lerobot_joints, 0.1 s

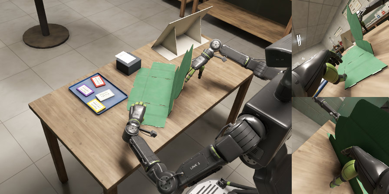R joints 50 41 -38 77 100 -77 -61, 530 -189 899, 4 24 -97, 17 96 24, 96, tips 15 -12 123, 21 106 124, 4 106 125, -13 107 121, -27 102 103. L joints 24 43 -25 83 120 -44 -77, 549 196 864, 38 -54 -75, -41 62 -67, 41, tips 15 -19 125, 21 -74 125, 4 -75 125, -12 -75 122, -27 -77 110. Torso joints 401. Base. Camera -135 913 1921, 49 -53 -69, -70 -71 5
{"right_j1.pos": 49.8, "right_j2.pos": 40.6, "right_j3.pos": -38.5, "right_j4.pos": 77.2, "right_j5.pos": 99.9, "right_j6.pos": -77.0, "right_j7.pos": -61.3, "right_grip.pos": 100, "right_thumb_x.pos": 15.0, "right_thumb_y.pos": -12.1, "right_thumb_z.pos": 123.0, "right_index_x.pos": 21.1, "right_index_y.pos": 105.7, "right_index_z.pos": 124.2, "right_middle_x.pos": 4.0, "right_middle_y.pos": 106.3, "right_middle_z.pos": 125.3, "right_ring_x.pos": -12.8, "right_ring_y.pos": 106.7, "right_ring_z.pos": 121.1, "right_little_x.pos": -27.0, "right_little_y.pos": 102.1, "right_little_z.pos": 103.4, "left_j1.pos": 24.0, "left_j2.pos": 42.8, "left_j3.pos": -25.5, "left_j4.pos": 83.0, "left_j5.pos": 119.7, "left_j6.pos": -43.7, "left_j7.pos": -77.1, "left_grip.pos": 42, "left_thumb_x.pos": 15.0, "left_thumb_y.pos": -18.6, "left_thumb_z.pos": 124.7, "left_index_x.pos": 21.0, "left_index_y.pos": -74.0, "left_index_z.pos": 125.2, "left_middle_x.pos": 4.1, "left_middle_y.pos": -74.7, "left_middle_z.pos": 125.2, "left_ring_x.pos": -12.4, "left_ring_y.pos": -74.8, "left_ring_z.pos": 121.7, "left_little_x.pos": -27.5, "left_little_y.pos": -77.1, "left_little_z.pos": 109.6, "t1.pos": 401.5, "forward.pos": 0.0, "left.pos": 0.0, "turn_left.pos": 0.0}

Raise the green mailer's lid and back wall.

{"right_j1.pos": 50.3, "right_j2.pos": 40.0, "right_j3.pos": -39.0, "right_j4.pos": 76.2, "right_j5.pos": 99.0, "right_j6.pos": -77.0, "right_j7.pos": -61.8, "right_grip.pos": 100, "right_thumb_x.pos": 14.9, "right_thumb_y.pos": -12.0, "right_thumb_z.pos": 123.1, "right_index_x.pos": 21.1, "right_index_y.pos": 105.6, "right_index_z.pos": 124.2, "right_middle_x.pos": 3.9, "right_middle_y.pos": 106.3, "right_middle_z.pos": 125.3, "right_ring_x.pos": -12.7, "right_ring_y.pos": 106.5, "right_ring_z.pos": 121.1, "right_little_x.pos": -28.9, "right_little_y.pos": 105.9, "right_little_z.pos": 100.7, "left_j1.pos": 24.3, "left_j2.pos": 42.7, "left_j3.pos": -25.6, "left_j4.pos": 82.9, "left_j5.pos": 119.6, "left_j6.pos": -43.8, "left_j7.pos": -77.0, "left_grip.pos": 42, "left_thumb_x.pos": 15.1, "left_thumb_y.pos": -18.5, "left_thumb_z.pos": 124.6, "left_index_x.pos": 21.0, "left_index_y.pos": -74.0, "left_index_z.pos": 124.9, "left_middle_x.pos": 4.1, "left_middle_y.pos": -74.3, "left_middle_z.pos": 125.4, "left_ring_x.pos": -12.5, "left_ring_y.pos": -75.2, "left_ring_z.pos": 121.7, "left_little_x.pos": -27.4, "left_little_y.pos": -77.0, "left_little_z.pos": 109.6, "t1.pos": 401.5, "forward.pos": 0.2, "left.pos": 0.0, "turn_left.pos": 0.0}
